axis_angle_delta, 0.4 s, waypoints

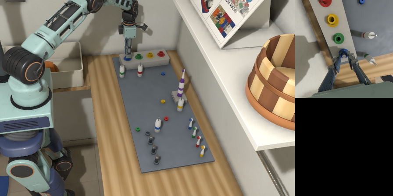R 488 461 88, -1 0 -100, 1 -100 0, 26. Base. Camera 204 -951 1132, 20 69 -69, 97 -22 6

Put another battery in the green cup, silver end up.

position: 0.0 -2.6 3.7
base: 0.0 0.0 0.0
